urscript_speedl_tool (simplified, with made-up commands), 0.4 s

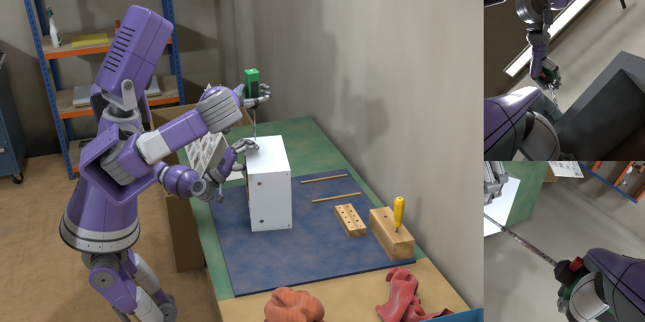R 40 708 1681, 98 7 20, -21 7 98, 0, tips 16 46 120, 21 58 121, 5 47 123, -12 58 120. L -12 918 1678, 94 0 35, 0 100 0, 37, tips 15 -20 124, 21 -72 125, 4 -72 125, -13 -72 122. Base. Camera 1999, -3 49 87, 100 6 0

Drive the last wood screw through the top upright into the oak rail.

right: speedl(in_tool([0.013, 0.134, -0.040, -0.12, 0.00, 0.00]), a=5)
right: rq_move(255)
right: set_thumb([0.000, 0.000, 0.000])
right: set_index([0.000, 0.000, 0.000])
right: set_middle([0.000, 0.000, 0.000])
right: set_ring([-0.002, 0.025, 0.010])
left: speedl(in_tool([0.006, 0.001, -0.148, 0.04, 0.02, 0.15]), a=5)
left: rq_move(133)
left: set_thumb([0.000, 0.013, 0.000])
left: set_index([0.000, -0.014, -0.001])
left: set_middle([0.000, -0.013, 0.000])
left: set_ring([0.002, -0.013, 0.000])
set_base([0.000, 0.000, 0.000])
